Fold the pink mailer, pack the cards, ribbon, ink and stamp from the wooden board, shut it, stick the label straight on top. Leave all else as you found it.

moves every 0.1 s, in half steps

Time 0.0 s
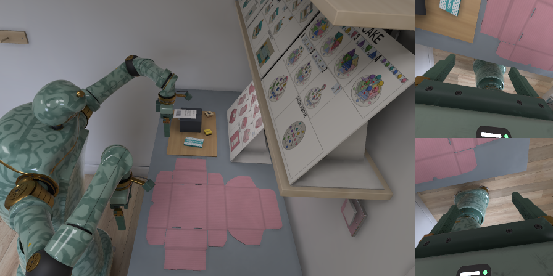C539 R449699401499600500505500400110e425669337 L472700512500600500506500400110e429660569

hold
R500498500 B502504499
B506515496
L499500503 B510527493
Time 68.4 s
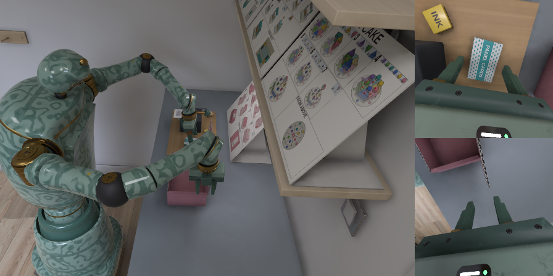C539 R511703429500600507600500500040e450659388 L499743547517598498487500401080e437667594

L504524499
L502514499
L500506500
hold
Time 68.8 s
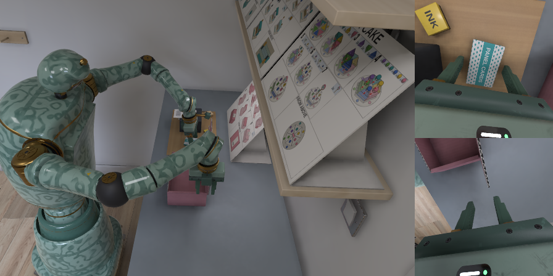C539 R511703429500600507600500500040e450659388 L499746547518598498487500401080e438670593

hold
L499498498500500500472
hold
hold
hold
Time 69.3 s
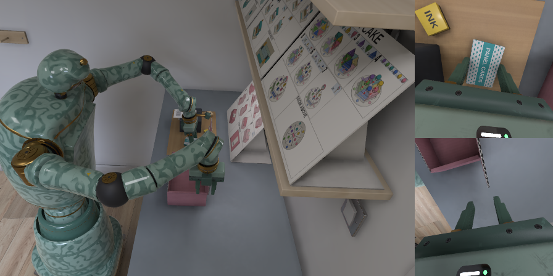C539 R511703429500600507600500500040e450659388 L499746547518598498487500401057e438670593

hold
L498498501
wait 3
L491448501
L481398501
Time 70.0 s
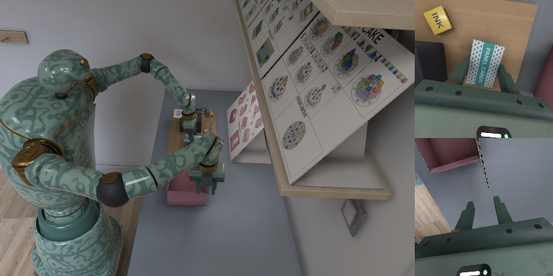C539 R511703429500600507600500500040e450659388 L498739547518598498487500401057e437668594

L476382492501498502500
L479392476501496502500
L489428437501494502500
L497464401501494502500e542458436
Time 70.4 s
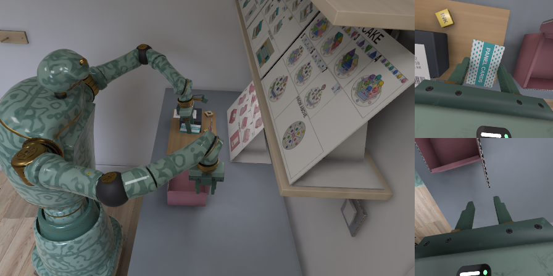C539 R511703429500600507600500500040e450659388 L495720540518598498490500401057e436656593

L502488384501494502500
L504496380500494500500
L502500381499494498500
L501502379499494498500
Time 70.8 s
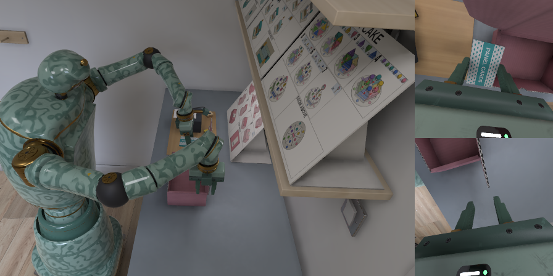C539 R511703429500600507600500500040e450659388 L496719511517598500495501400057e447651573

L501504379497494499500
L499506380497494499500
L498508381499494498500
L498508381499496498500
